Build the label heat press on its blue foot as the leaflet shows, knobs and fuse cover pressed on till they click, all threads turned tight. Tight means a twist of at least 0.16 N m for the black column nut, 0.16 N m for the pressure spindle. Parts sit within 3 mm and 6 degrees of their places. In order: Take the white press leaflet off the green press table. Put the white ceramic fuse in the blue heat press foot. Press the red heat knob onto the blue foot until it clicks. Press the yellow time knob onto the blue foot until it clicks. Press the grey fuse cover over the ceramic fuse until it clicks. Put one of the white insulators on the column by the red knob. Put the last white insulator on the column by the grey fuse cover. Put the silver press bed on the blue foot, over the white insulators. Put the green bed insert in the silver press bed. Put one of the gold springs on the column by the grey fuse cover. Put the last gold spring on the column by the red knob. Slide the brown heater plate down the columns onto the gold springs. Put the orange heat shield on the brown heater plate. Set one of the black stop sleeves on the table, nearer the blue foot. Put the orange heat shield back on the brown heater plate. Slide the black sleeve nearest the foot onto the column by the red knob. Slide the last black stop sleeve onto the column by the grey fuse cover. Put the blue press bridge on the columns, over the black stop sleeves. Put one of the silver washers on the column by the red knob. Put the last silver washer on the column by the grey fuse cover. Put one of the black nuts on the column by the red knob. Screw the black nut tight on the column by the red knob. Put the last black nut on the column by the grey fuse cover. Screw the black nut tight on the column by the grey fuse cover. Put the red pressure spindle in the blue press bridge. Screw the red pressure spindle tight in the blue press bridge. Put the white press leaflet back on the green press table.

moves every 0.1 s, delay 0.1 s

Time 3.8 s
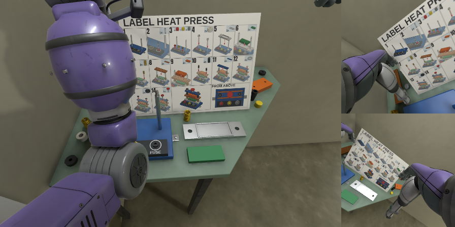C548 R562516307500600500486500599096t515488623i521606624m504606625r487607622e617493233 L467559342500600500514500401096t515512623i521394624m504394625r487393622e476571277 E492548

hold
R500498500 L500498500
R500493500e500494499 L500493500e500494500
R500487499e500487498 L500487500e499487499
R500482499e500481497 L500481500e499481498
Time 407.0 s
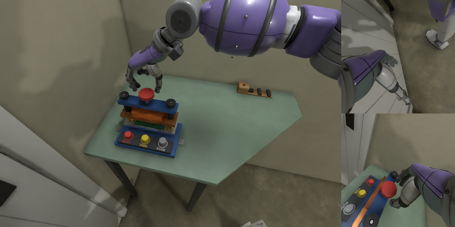C550 R480579339500600499403500523052t515512624i523581626m506576625r490540566e573530307 L425727182496576436523438425096t515512623i521394624m504394625r487393622e441602186 E488550

R505500461m500504501e517496494
R524500477t509511501m500502500e529499489
R529501512t503505501e523502491
R519501539t501501500e505504498
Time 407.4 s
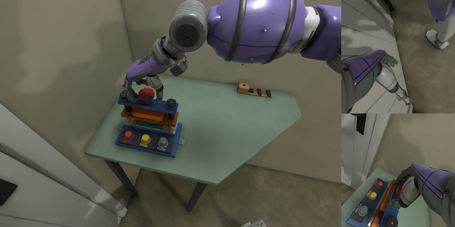C550 R484579328500600500403500523054t515513624i523581626m507583626r490540566e578528306 L425727183496577436523438425096t515512623i521394624m504394625r487393622e442602187 E488550

R496501539t499499500
R476501522m499493500
R471500487m500498500
R481500461m499500500
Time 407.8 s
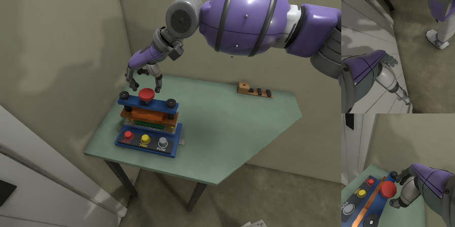C550 R479579338501600500403501523056t511510624i523581626m506580625r490540566e572530308 L425727182496576436523438425096t515512623i521394624m504394625r487393622e442602186 E488550

R505500460m500501500e517494494
R524499477t510511501e529496489
R529500512t504505500e522501491
R519501539t501501500e505504498
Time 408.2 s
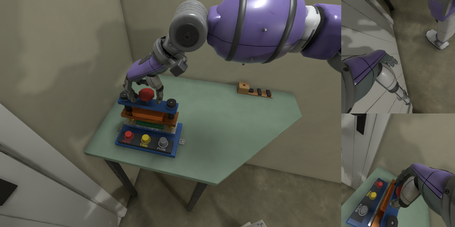C550 R484579328500600500403500523055t515512624i523581626m506583626r490540566e578528306 L425727183496577436523438425096t515512623i521394624m504394625r487393622e442602187 E488550

R496502540
R476502522m499493499
R470499487m500498500
R481499461m500500499
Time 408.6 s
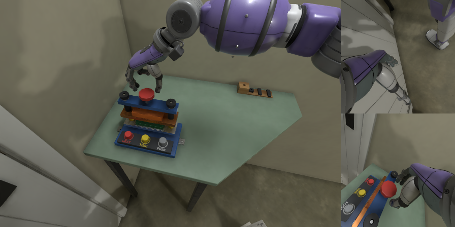C550 R480579340500600499403500523054t515512624i523581626m506580625r490540566e574529307 L425727182496576436523438425096t515512623i521394624m504394625r487393622e441602186 E488550

R505500460m500501500e517494494
R524500477t509511501e529496489
R529500513
R519500539t500501500
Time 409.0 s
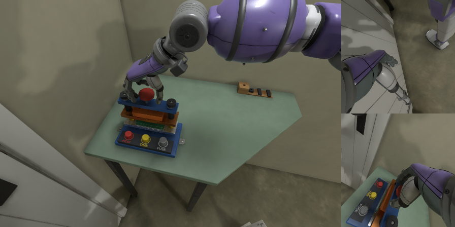C550 R484579328500600500403500523055t515513624i523581626m506583625r490540566e579527306 L425727183496577436523438425096t515512623i521394624m504394625r487393622e442602187 E488550

R496502539
R475502521m500494499
R470500487m500499500e477495508
R481499461e496491501
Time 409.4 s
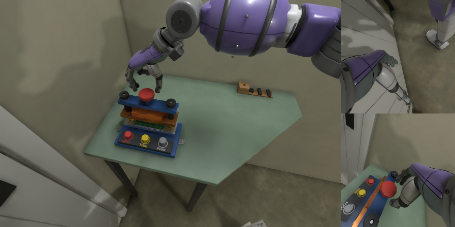C550 R480580339500600499403500523054t515512624i523581626m506581625r490540566e573529307 L425727182496576436523438425096t515512623i521394624m504394625r487393622e441602186 E488550

R505500461e517494494
R524499478t510511501e529499489
R529500512t503504500e522502491
R519501539e505504498
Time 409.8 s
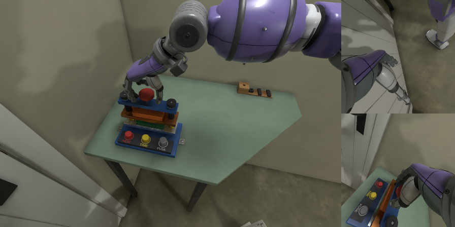C550 R484579328500600500403500523055t516513624i523581626m506583626r490540566e578527306 L425727183496576436523438425096t515512623i521394624m504394625r487393622e442602187 E488550

R496502540t499500500
R476502522t499499500m499493499
R471500487m500498500
R481500461
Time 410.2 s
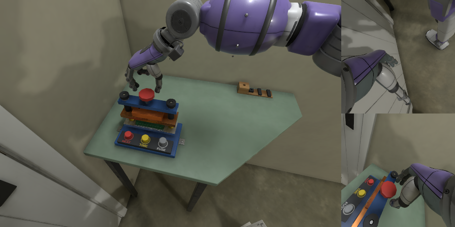C550 R480580339500600500403500523054t515512624i523581626m506581625r490540566e573529307 L425727182496576436523438425096t515512623i521394624m504394625r487393622e441602186 E488550

R505500460m500501500e516493494
R525500478t510511501
R529500513t503505500
R519501539t501501500
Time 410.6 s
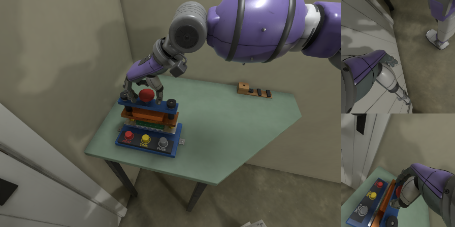C550 R485580330500600500403499523056t516513624i523581626m507587626r490540566e580528305 L425728183496576436523438425096t515512623i521394624m504394625r487393622e441602188 E488550

R496502539t499500500m499494500
R476502522m500493499
R470500488m500499500e478494508
R480499461e494490502
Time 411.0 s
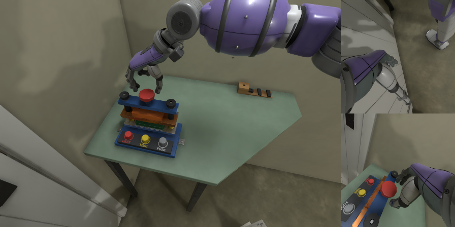C550 R480580340500600499403500523053t515512624i523581626m506580625r490540566e574529307 L425727182496576436523438425096t515512623i521394624m504394625r487393622e441602187 E488550

R505500460e517493494
R524499474t511511501
R525500491t504505500
Rt501501500
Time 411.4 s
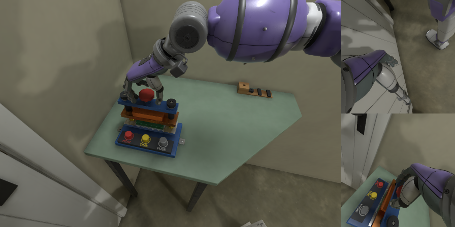C550 R484580327500600501403500523054t516513624i523581626m506583626r490540566e578526306 L425727183496577436523438425096t515512623i521394624m504394625r487393622e441602187 E488550

hold
Rt499499500m500494499
R502501502m500494499
R507501521m500493499
